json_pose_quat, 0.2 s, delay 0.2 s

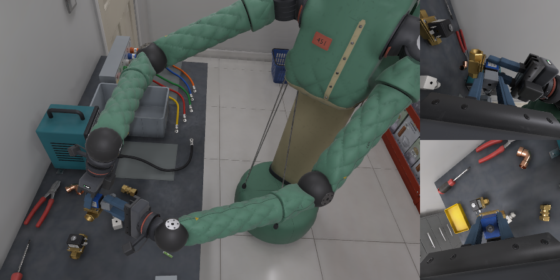R 975 -298 164, 35 -10 -93, -86 -44 -27, 30. L 952 -250 164, 20 -98 -7, -25 -12 96, 27. Camera 1147 205 940, -55 -38 -74, -62 78 7
{"right": {"position": [0.975, -0.298, 0.164], "rotation": [0.052, -0.829, 0.527, -0.179], "gripper": 0.030}, "left": {"position": [0.952, -0.250, 0.164], "rotation": [0.664, 0.730, -0.023, 0.161], "gripper": 0.027}}

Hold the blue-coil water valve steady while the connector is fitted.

{"right": {"position": [0.972, -0.293, 0.166], "rotation": [0.057, -0.832, 0.524, -0.173], "gripper": 0.020}, "left": {"position": [0.958, -0.261, 0.166], "rotation": [0.666, 0.728, -0.023, 0.161], "gripper": 0.000}}
